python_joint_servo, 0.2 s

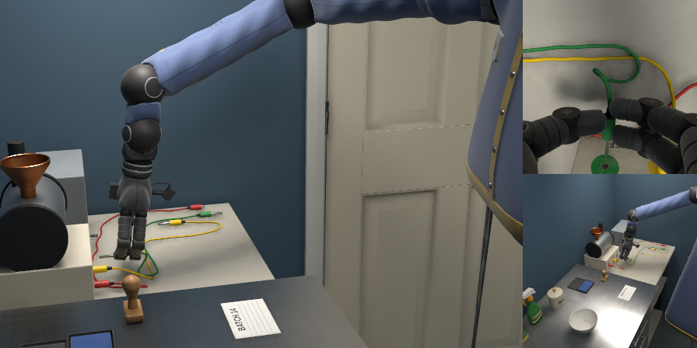R joints 81 53 -102 94 -61 -12 24, 807 -388 48, 18 5 -98, -26 97 0, 3, tips 0 -15 160, 15 9 160, -15 13 162. Torso joints 847. Base. Camera 486 1128 710, 2 -95 -31, -100 -2 -1
arm.servo_j([1.414, 0.924, -1.786, 1.643, -1.067, -0.203, 0.420])
arm.gripper.move(0.003)
arm.move_thumb(0.000, -0.015, 0.160)
arm.move_index(0.015, 0.009, 0.160)
arm.move_middle(-0.015, 0.013, 0.162)
torso.move(0.847)
base.move(0.000, 0.000, 0.000)

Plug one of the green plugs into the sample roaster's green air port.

arm.servo_j([1.412, 0.923, -1.782, 1.638, -1.057, -0.204, 0.414])
arm.gripper.move(0.000)
arm.move_thumb(0.000, 0.007, 0.144)
arm.move_index(0.015, -0.007, 0.150)
arm.move_middle(-0.015, -0.007, 0.150)
